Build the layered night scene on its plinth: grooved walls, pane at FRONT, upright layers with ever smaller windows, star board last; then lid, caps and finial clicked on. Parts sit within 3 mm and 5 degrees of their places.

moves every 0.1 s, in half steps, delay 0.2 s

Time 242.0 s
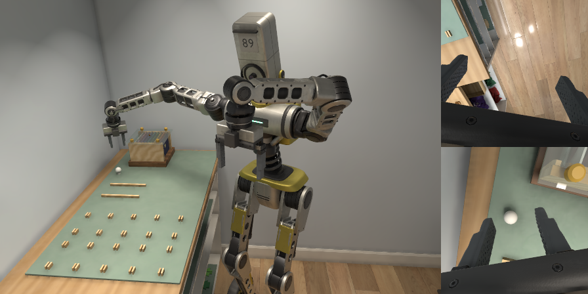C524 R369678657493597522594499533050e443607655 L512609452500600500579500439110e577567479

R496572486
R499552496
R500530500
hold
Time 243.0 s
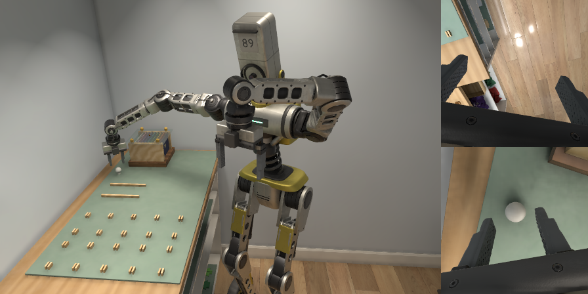C524 R366697651492598519593500537050e437615647 L512609452500600500579500439110e577567479

hold
hold
R500514500
R499530502500498500500
R499544502
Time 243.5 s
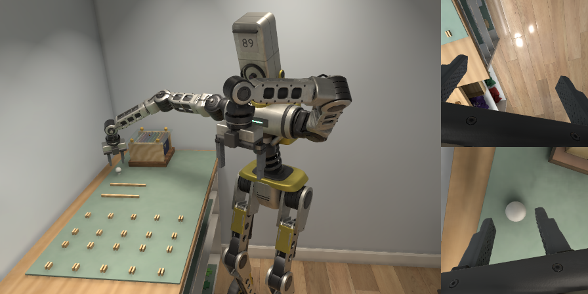C524 R366697651492598519593500537050e437615647 L512609452500600500579500439110e577567479

R501550502
R500542500
R500530500
R500514500
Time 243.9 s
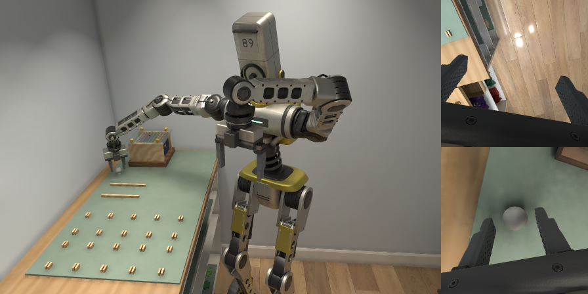C524 R366706651492598519593500538050e435620644 L512609452500600500579500439110e577567479

hold
R501500502
R501500502500500500460
R500500500500500500460
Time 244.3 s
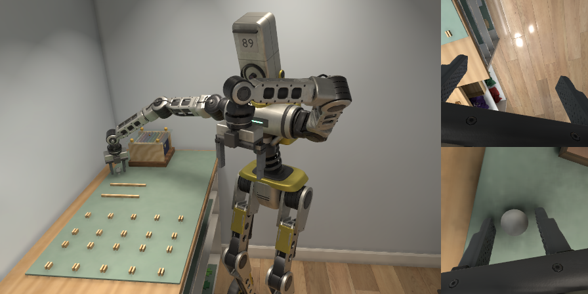C524 R366709651492598519592500538050e435622643 L512609452500600500579500439110e577567479

R500500500500500500464
hold
R500490500
R500470500
R500442500
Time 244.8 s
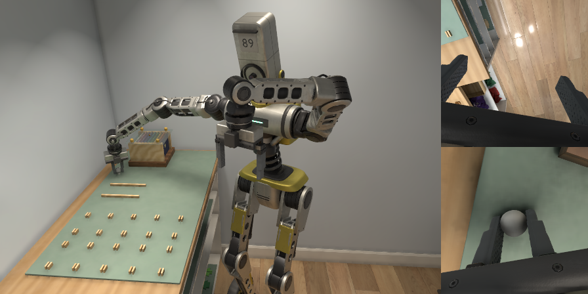C524 R366709651492598519592500538029e435622643 L512609452500600500579500439110e577567479

R500416500
R505402505
R514398513
R525400524e540460547
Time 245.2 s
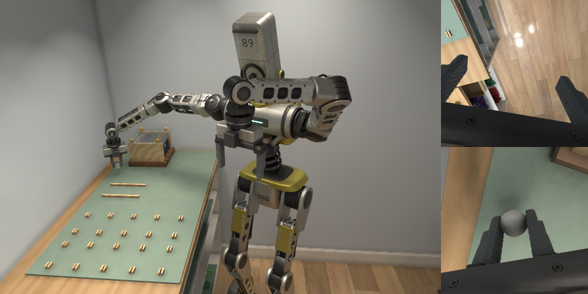C524 R366698651492598519592500538029e437616647 L512609452500600500579500439110e577567479

R538408535
R551422544
R560432554
R565440559
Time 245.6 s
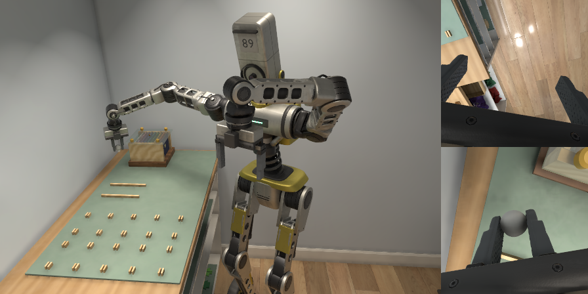C524 R373675657492598519592500538029e449604660 L512609452500600500579500439110e577567479

R568446562
R568452562e574468536
R571454564e575478534
R571468564
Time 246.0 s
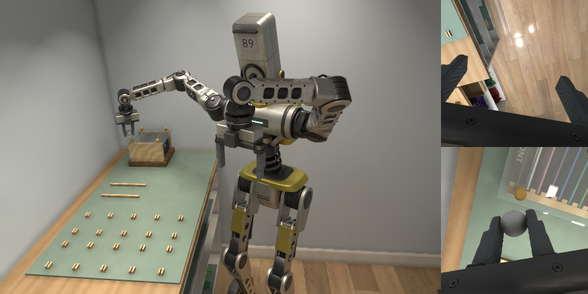C524 R385663668492598519592500538029e460596667 L512609452500600500579500439110e577567479

R571490564
R558520553
R536548534
R517558516
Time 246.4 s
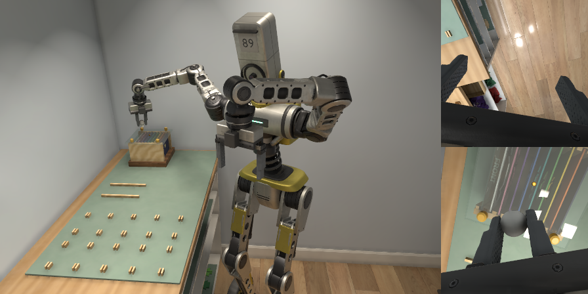C524 R400657682492598519592500538029e476591673 L512609452500600500579500439110e577567479

R506548507
R502530501
hold
hold
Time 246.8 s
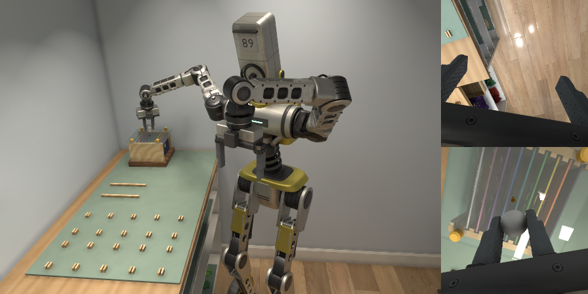C524 R406667687492598519592500538029e479593674 L512609452500600500579500439110e577567479

hold
R493506519
R486512535e482520501
R488514526e488518501
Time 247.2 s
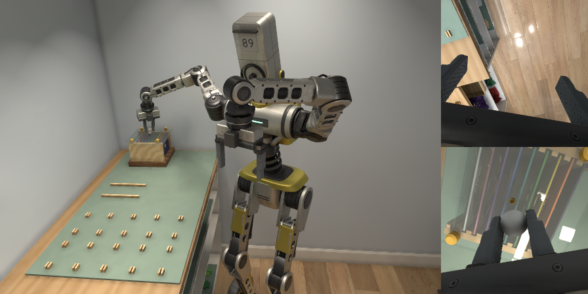C524 R406668687492598519592500538029e479594674 L512609452500600500579500439110e577567479

R496510509e494510502
R500508500
R500506500
R500506500
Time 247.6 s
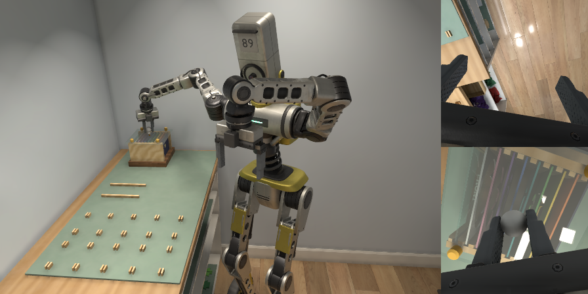C524 R404671692492598519592500538029e477597675 L512609452500600500579500439110e577567479

R500506500
R500504500
R500502500
hold
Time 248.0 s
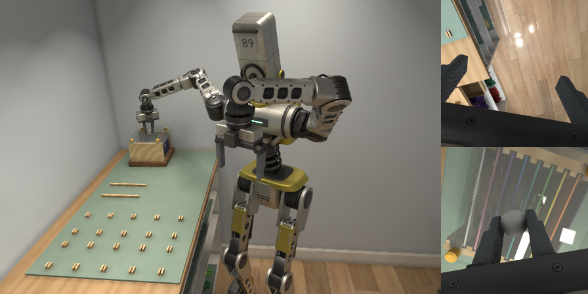C524 R404672692492598519592500538029e477597675 L512609452500600500579500439110e577567479

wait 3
R501502502
hold
hold
R501506502
R501510502
R500514500
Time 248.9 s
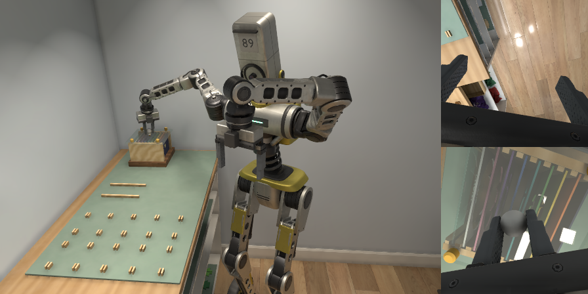C524 R404673692492598519592500538029e477598675 L512609452500600500579500439110e577567479

R500514500
R500512500
R499510502499500498500
R500506500
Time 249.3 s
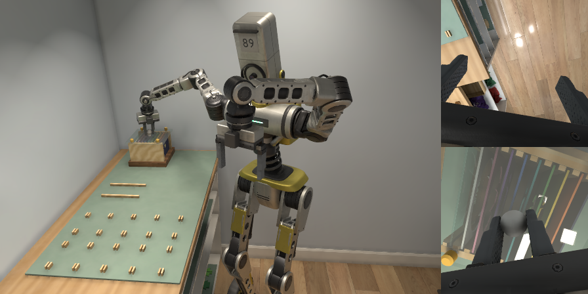C524 R404674692492598520593500538029e476598675 L512609451500600500579500439110e577567479

R500502500
hold
hold
R499500502
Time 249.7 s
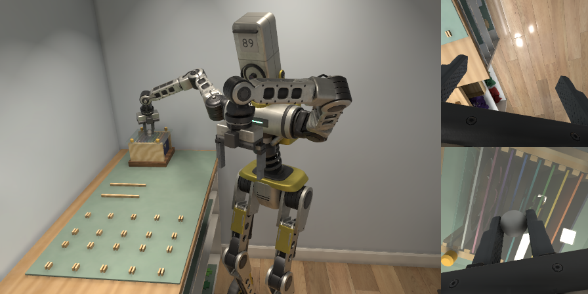C524 R404674692492598519593500538029e476598674 L512609452500600500579500439110e577567479

R499498502
R500498500
hold
R500498500
hold
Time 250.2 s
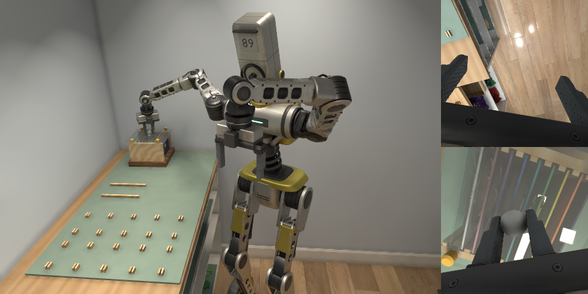C524 R404674692493598519593500538029e476598674 L512609452500600500579500439110e577567479

R500498500500500500521
hold
hold
hold
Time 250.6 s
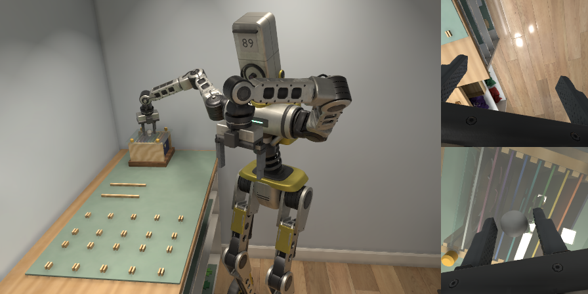C524 R404674692492598519593500538050e476598674 L512609452500600500579500439110e577567479

R500496500
R500482500
R502462499
R509436494
R518418483e531470500
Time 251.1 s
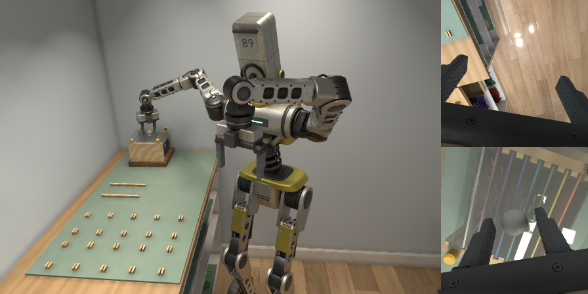C524 R404672692493598519593500538050e477597674 L512609452500600500579500439110e577567479

R540428462e548468502
R558450447e563466502
R565466441e564468499
R565476439e561494504
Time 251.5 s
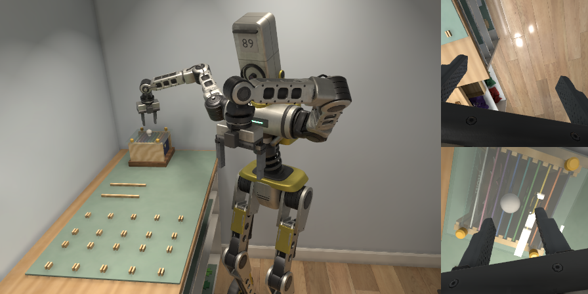C524 R408658688492598519593500538050e483591674 L512609452500600500579500439110e577567479

R556484446499500498500e554562523
R545488459e537616531
R537490467e516626523
R532492471e509604512
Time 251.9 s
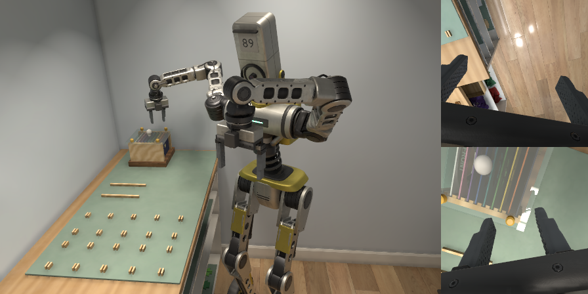C524 R422651675493598520592499538050e497592676 L512609451500600500579500439110e577567479

R528492474e503576503
R518496483e496546499
R508500492500502500500
hold
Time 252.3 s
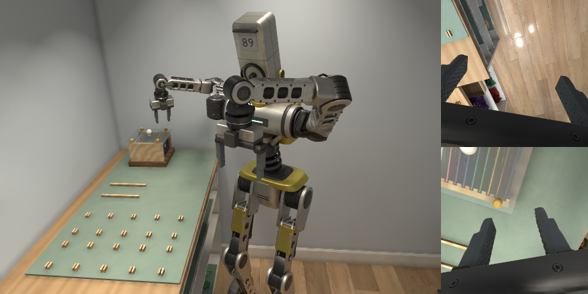C524 R429649669492598519592500538050e500614679 L512609452500600500579500439110e578566479

hold
hold
hold
hold
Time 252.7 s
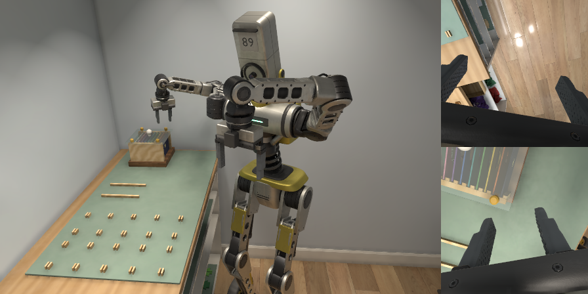C524 R430649668492598520593500537050e499616679 L512609452500600500579500439110e578566479

hold
hold
hold
hold
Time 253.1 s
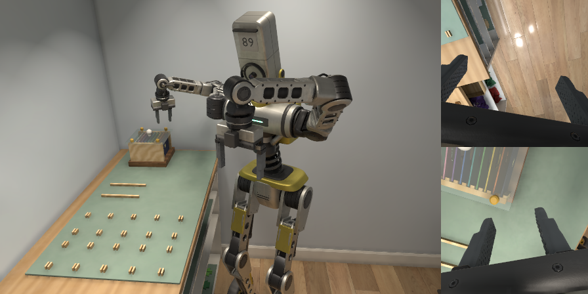C524 R430649668493598520593500537050e499616679 L512609452500600500579500439110e578566479

hold
hold
hold
hold
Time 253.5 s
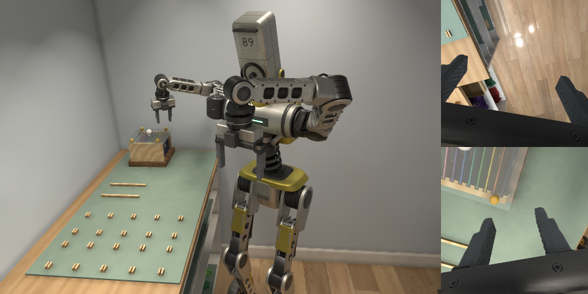C524 R430649668493598520593500537050e499616679 L512609452500600500579500439110e578566479

done
